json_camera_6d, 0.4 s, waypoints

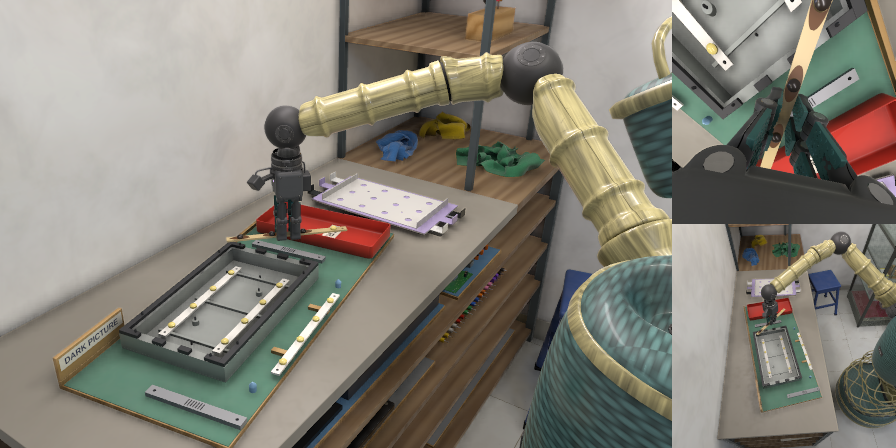R -105 12 1389, -2 89 45, -23 -44 87, 15. Camera 741, 1 -89 -46
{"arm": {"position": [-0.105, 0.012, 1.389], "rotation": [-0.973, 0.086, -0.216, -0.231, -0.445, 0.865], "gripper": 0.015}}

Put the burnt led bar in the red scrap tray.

{"arm": {"position": [-0.055, -0.030, 1.469], "rotation": [-0.979, -0.111, 0.171, 0.203, -0.443, 0.873], "gripper": 0.009}}
